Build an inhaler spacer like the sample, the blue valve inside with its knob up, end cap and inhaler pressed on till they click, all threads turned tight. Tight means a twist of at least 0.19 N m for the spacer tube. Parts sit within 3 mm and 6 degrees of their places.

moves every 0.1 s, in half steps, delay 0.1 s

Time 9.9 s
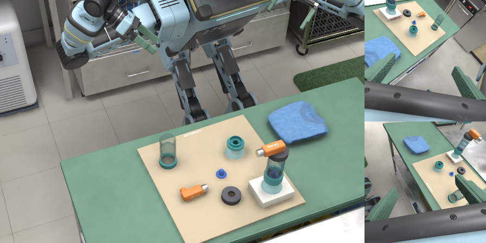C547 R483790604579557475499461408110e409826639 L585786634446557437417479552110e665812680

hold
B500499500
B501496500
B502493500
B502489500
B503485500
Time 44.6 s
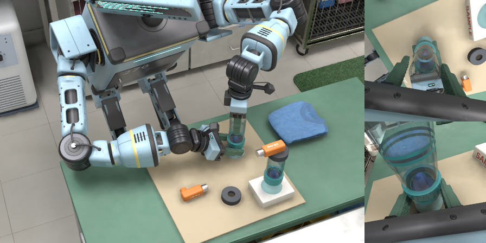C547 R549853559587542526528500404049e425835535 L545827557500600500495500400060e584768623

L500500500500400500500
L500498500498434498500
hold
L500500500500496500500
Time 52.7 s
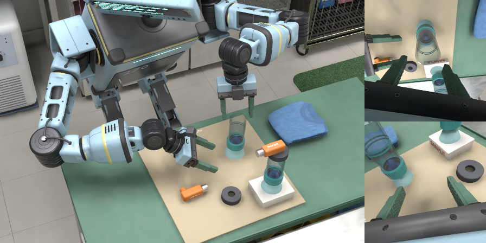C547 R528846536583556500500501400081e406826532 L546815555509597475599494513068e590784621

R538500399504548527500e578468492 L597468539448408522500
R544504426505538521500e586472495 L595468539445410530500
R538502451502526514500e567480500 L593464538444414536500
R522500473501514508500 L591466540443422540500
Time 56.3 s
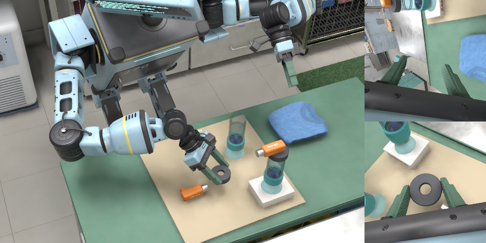C547 R530840526565572475464500407058e419814530 L586801572526564428509573568068e610795672

R473430599
R491428602
R505432602
R516438593e560448507
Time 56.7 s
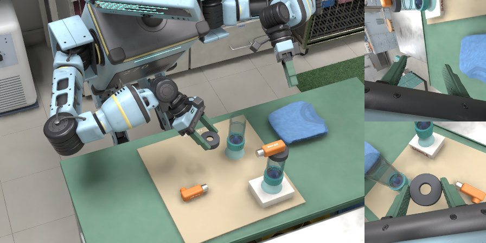C547 R525827545565572475464500407058e421808530 L586801572526564428509573568068e610795672

R520448582e559450511
R517462561 L500500500
R512476540
R507488517
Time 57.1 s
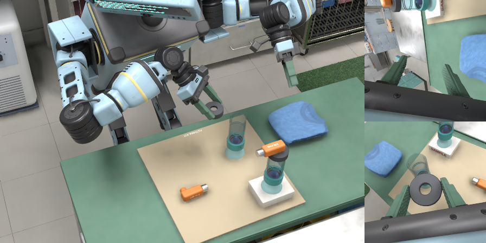C547 R529815562564572475464499407058e434798532 L587801572526564428509573568068e610795672

R501496504
hold
hold
R517502493500500498500
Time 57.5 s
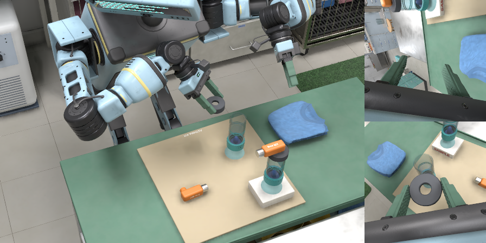C547 R529814564564572475464499407058e436796533 L586801572526564428509573568068e610795672

R535504485
R550506479
R556508476
R556508476
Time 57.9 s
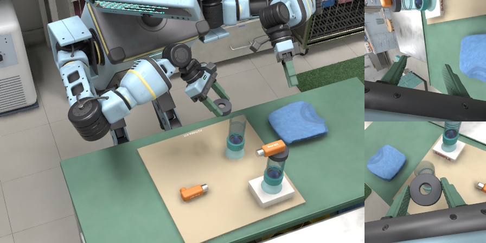C547 R536815562565572475464500407058e440797533 L587801572526564428509573568068e610795672

R550508479500502498500
R532512487
R517516494
R507516497
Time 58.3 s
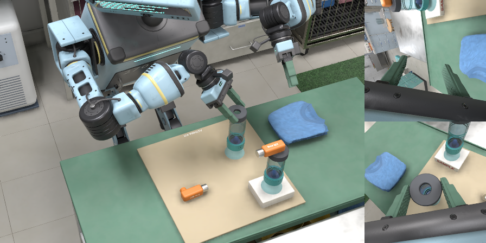C547 R546817557565572475463501407058e446799535 L587801572526564428509573568068e610795672

R500518498
R498516500
R500512500
R500506500
